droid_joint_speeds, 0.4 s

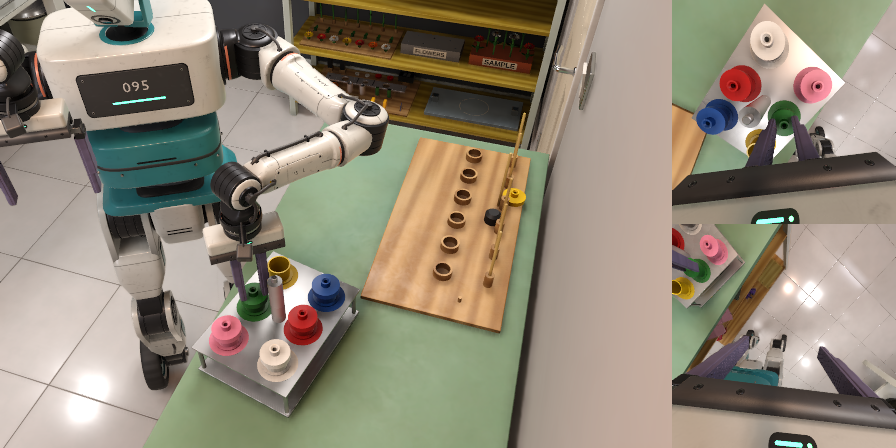R joints 130 41 -95 113 -53 98 -107, 341 -151 317, 0 0 -100, 0 -100 0, 128. L joints 83 34 -76 96 85 -100 66, 480 156 129, 0 0 -100, 11 -99 0, 29. Torso joints 399. Base. Camera 1232 155 1055, -68 14 -72, 21 98 -1

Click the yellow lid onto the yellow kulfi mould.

[-0.02, 0.01, -0.02, 0.04, -0.03, -0.04, 0.02, 0.00, 0.30, 0.30, 0.00, 0.22, 0.32, -0.14, -0.09, 0.74, 0.018, 0.000, 0.000, 0.000]
